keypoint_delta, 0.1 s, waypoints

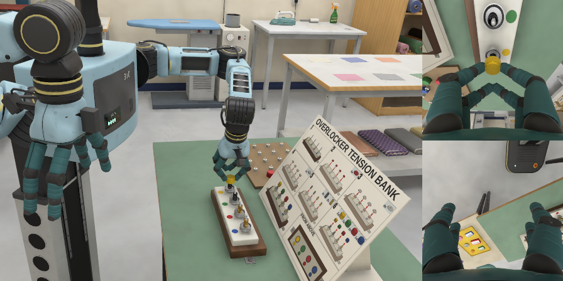R -191 312 481, 0 100 0, 28 0 96, 112, tips 19 -66 131, 19 66 131, -19 66 131, -19 -66 131. L 79 561 951, -4 97 25, -98 0 -19, 18, tips 18 17 130, 19 -17 131, -19 -5 126, -19 6 126. Base. Camera 660, 2 44 90, 100 -5 0

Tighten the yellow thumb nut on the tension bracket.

R500500501500499500500499500 L486499505581499505537499457t500480491i500531484m500516491r500484491 B500500500
